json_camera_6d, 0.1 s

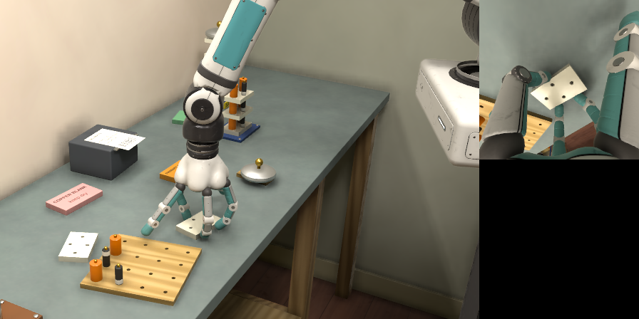R -77 123 1272, -5 90 43, 78 31 -55, 55, tips 0 -35 146, 112 -36 130, 21 29 146, -22 30 146, -112 -36 130. Camera 673, 5 -90 -43
{"arm": {"position": [-0.077, 0.123, 1.272], "rotation": [0.628, -0.305, 0.716, 0.776, 0.306, -0.551], "gripper": 0.055, "thumb": [0.000, -0.035, 0.146], "index": [0.112, -0.036, 0.130], "middle": [0.021, 0.029, 0.146], "ring": [-0.022, 0.030, 0.146], "little": [-0.112, -0.036, 0.130]}}

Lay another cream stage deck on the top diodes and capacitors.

{"arm": {"position": [-0.077, 0.122, 1.272], "rotation": [0.632, -0.305, 0.713, 0.773, 0.307, -0.555], "gripper": 0.039, "thumb": [0.000, -0.015, 0.138], "index": [0.105, -0.034, 0.136], "middle": [0.011, 0.014, 0.139], "ring": [-0.012, 0.016, 0.140], "little": [-0.105, -0.034, 0.136]}}
